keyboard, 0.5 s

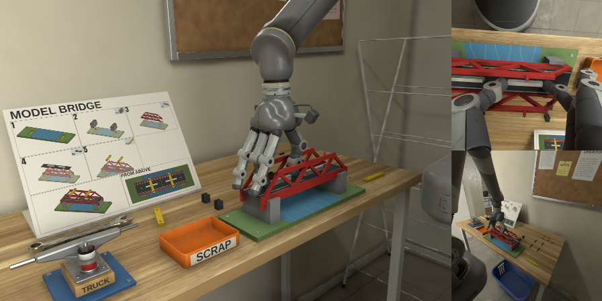R 108 271 770, 2 100 -2, -78 0 -62, 65, tips 0 -48 176, 30 103 174, 0 40 178, -30 97 176. Camera 370, -1 27 96, 100 4 0

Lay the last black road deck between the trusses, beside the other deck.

> d1 f8 w1 x15 ring 0 -1 0
